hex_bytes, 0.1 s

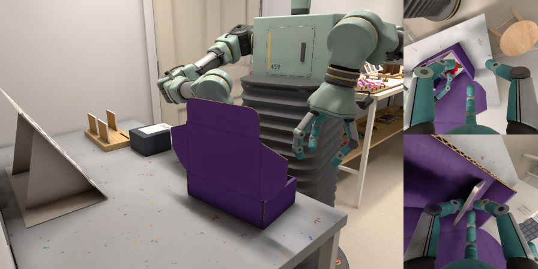R 106 347 660, 33 88 -34, 66 -47 -59, 16, tips 0 -21 146, 12 7 146, -11 7 144. L 236 253 586, -18 98 6, 75 18 -64, 64, tips 0 40 147, 35 -20 147, -35 -20 147. Base. Camera 416, -1 33 94, 100 3 0

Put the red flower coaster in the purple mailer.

8047A78388047E97F4A008007C67FD80C80C8047EB80F8028008008008008008008D3800800800800800800800800800800800800
